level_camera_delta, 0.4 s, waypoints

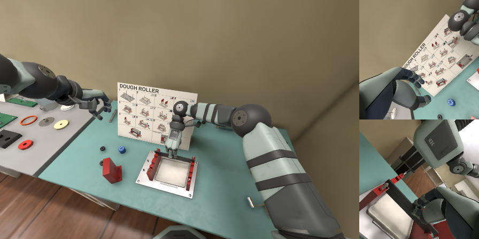R -23 513 285, -9 98 -20, -29 -22 -93, 0, tips 12 34 103, 21 43 106, 5 44 106, -8 36 46. L -261 309 333, 0 100 1, -16 1 -99, 27, tips 12 -20 104, 20 -59 105, 6 -59 106, -8 -34 55. Base. Camera 1480, 0 72 70, 100 0 0

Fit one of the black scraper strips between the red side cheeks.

R501503500t506535476i493478488m498478485r500500500 L500500500500500500499t500501500r500500499 B500500500
